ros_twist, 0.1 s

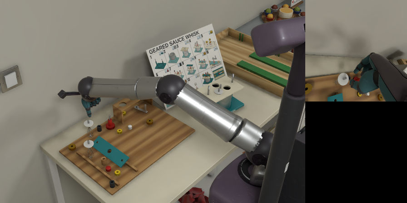R 780 168 151, 0 -1 -100, 82 -58 0, 8, tips 15 30 124, 15 64 125, 7 43 74, -10 40 66, -21 39 60. Base. Camera -365 906 1248, 57 -55 -62, -70 -71 -1

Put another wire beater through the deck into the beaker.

twist: {linear: {x: 0.008, y: 0.015, z: -0.036}, angular: {x: 0.00, y: 0.00, z: 0.00}}
gripper: {position: 0.009}
thumb: {thumb_x: 0.000, thumb_y: 0.000, thumb_z: 0.000}
index: {index_x: 0.000, index_y: 0.000, index_z: 0.000}
middle: {middle_x: 0.000, middle_y: 0.000, middle_z: 0.000}
ring: {ring_x: 0.000, ring_y: 0.000, ring_z: 0.000}
little: {little_x: 0.000, little_y: 0.000, little_z: 0.000}
cmd_vel: {linear: {x: 0.000, y: 0.000}, angular: {z: 0.00}}
